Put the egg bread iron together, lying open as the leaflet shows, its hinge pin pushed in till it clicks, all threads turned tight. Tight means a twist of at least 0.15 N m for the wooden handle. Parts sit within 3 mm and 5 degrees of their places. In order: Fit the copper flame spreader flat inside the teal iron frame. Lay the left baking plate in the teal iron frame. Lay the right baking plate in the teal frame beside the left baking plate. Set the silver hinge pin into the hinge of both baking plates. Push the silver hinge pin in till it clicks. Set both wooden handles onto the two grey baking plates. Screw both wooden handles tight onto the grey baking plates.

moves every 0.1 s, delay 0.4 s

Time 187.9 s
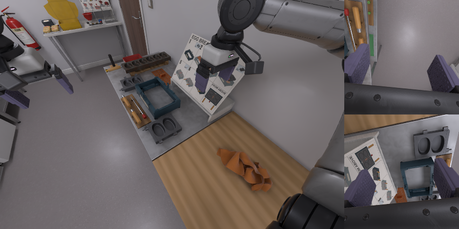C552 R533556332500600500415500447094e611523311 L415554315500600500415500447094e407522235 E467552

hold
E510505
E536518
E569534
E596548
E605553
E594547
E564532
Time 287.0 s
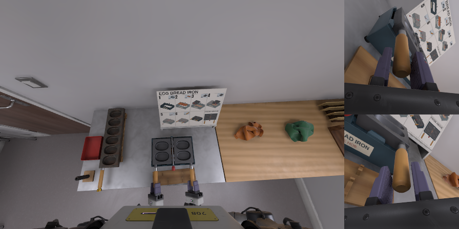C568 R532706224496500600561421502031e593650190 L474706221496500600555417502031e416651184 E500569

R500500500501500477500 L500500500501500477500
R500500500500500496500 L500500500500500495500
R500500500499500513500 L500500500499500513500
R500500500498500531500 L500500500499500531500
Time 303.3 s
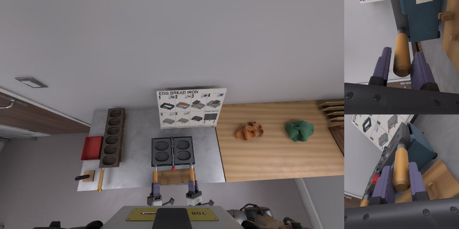C568 R532706224496500600570572503024e593651194 L474706221496500600464593498033e419647173 E500569

R500500500498500533500
R500500500499500523500
R500500500499500516500
R500500500499500510500
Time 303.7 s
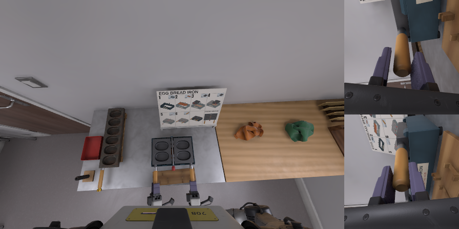C568 R532706224496500600499600500025e593651195 L474705221496500600464593498033e418647173 E500569

R500500500499500506500
hold
R500500500500500502500
hold
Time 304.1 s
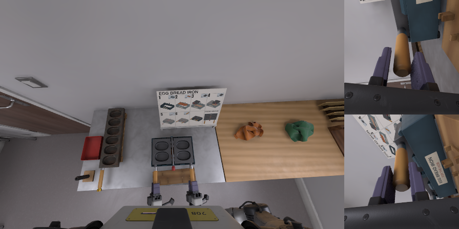C568 R532706224496500600465594499024e592651196 L474706221496500600464593498033e419647173 E500569

hold
R500500500500500501510
R500500500500500501509
hold
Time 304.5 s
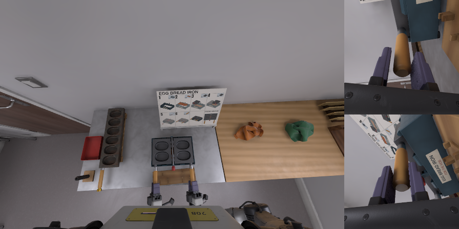C568 R532706224496500600458591498024e593651196 L474706221496500600464593499033e419647173 E500569

hold
hold
hold
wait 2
R500500497500500500509 L500500497500500500509
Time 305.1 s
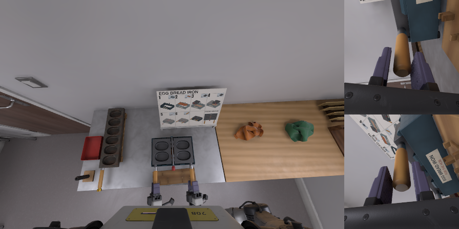C568 R532706224496500600458591498033e593651196 L474706221496500600464593498033e419647173 E500569

R500499492e500498491 L500500492
R501499485e499497484 L501500485
R502499480e498497483 L501500480
R501495479e500497485 L501495478
R501489479e504494483 L501489479
R501481482e510490481 L501481483
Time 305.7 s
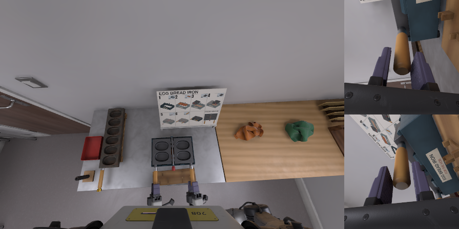C568 R532706222496500600458591498033e592651194 L474706220496500600464593499038e419647172 E500569

R501474486 L501473487
R500471492 L500470491e483490491
R500472495 L500472494
R500479497 L500479497
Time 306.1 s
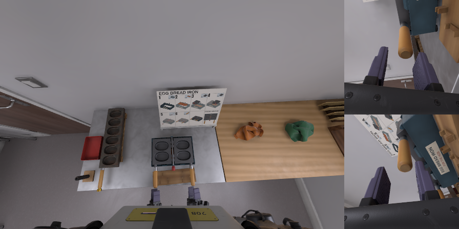C568 R533703214496500600458591498042e593649187 L474703211496500600464593498042e419645168 E500569

R501487498 L500487498
R500494499 L500494500
hold
hold
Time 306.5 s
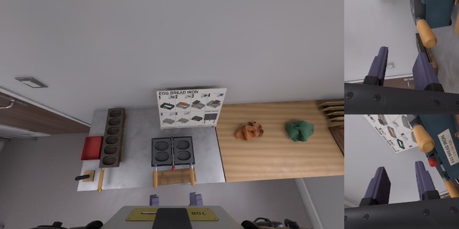C568 R533692209496501600458591498042e599645183 L474692207496500600464593498042e413640164 E500569

R500500500
hold
hold
hold
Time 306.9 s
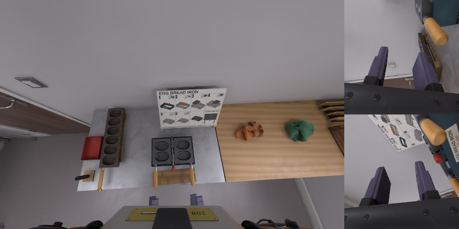C568 R533688208496500600458591498042e601644182 L475688206496500600464593498042e411639163 E500569

hold
hold
hold
hold
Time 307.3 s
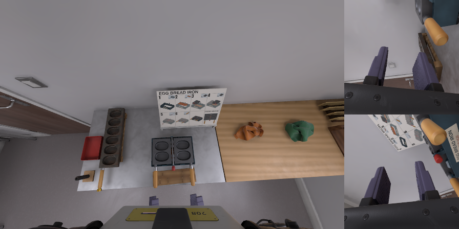C568 R533688208496500600458591498042e601644182 L475688206496500600464593498042e411639163 E500569

hold
hold
hold
hold
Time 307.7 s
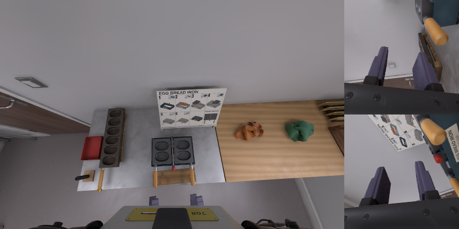C568 R533688208496500600458591498042e601644182 L475688206496500600464593499042e411639163 E500569

done
